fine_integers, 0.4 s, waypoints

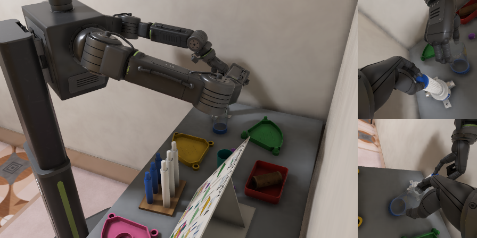R 528 -179 118, 0 0 -100, 36 93 0, 50, tips 13 8 105, 20 71 105, 5 71 105, -8 35 48, -18 34 44. L 598 -83 150, 0 0 -100, -64 77 0, 11, tips 13 -27 103, 20 -51 104, 5 -50 104, -9 -36 47, -18 -35 43. Base. Camera -228 -1019 810, 46 69 -55, 82 -57 -3
52809,-17896,11794,5736,30875,-35,5023,1315,833,10455,1977,7127,10534,546,7104,10507,-803,3459,4825,-1788,3410,4369,59779,-8308,15028,-10616,29561,-56,1061,1325,-2734,10339,1957,-5108,10450,522,-5001,10448,-868,-3600,4727,-1835,-3527,4272,0,0,0

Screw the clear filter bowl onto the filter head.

53291,-17329,18901,4626,31081,2,3538,1344,3037,10069,1912,6180,10512,560,5896,10298,-902,3576,4692,-1794,3529,4251,58571,-6714,19139,-10614,29543,-20,3250,1323,-1645,10448,1957,-6237,10557,525,-6196,10549,-868,-3300,5027,-1834,-3427,4572,0,0,-3
